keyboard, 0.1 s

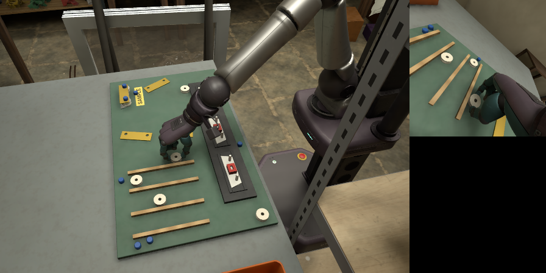R -79 704 550, 0 100 0, -97 0 -22, 14, tips 15 26 124, 16 67 125, 6 43 72, -10 40 64, -21 39 57. Base. Camera 737, 1 75 66, 100 -1 0

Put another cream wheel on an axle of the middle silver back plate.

> d6 r10 w7 x14 middle 0 0 -1 little 0 0 -1
